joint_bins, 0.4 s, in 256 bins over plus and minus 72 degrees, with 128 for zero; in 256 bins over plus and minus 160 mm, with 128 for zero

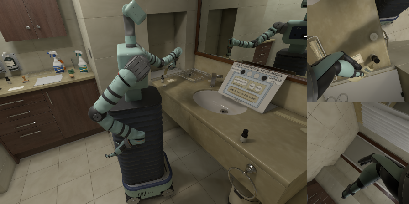R joints -53 12 -14 102 72 -153 161, -211 -230 294, -71 62 -34, -60 -78 -18, 81, tips 13 -10 103, 18 89 104, 3 90 105. L joints 47 30 40 52 23 -137 -37, 409 600 505, -60 61 -52, -36 38 85, 0, tips 11 -34 106, 19 -44 106, 4 -46 107. Torso joints 345. Base. Camera -46 -976 1028, 14 85 -50, 98 -20 -6

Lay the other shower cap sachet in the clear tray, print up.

128 128 128 128 128 128 128 255 128 128 128 128 128 128 128 128 128 131 133 127 118 127 133 130 0 128 128 128 128 128 128 128 128 128 128 128 128 128
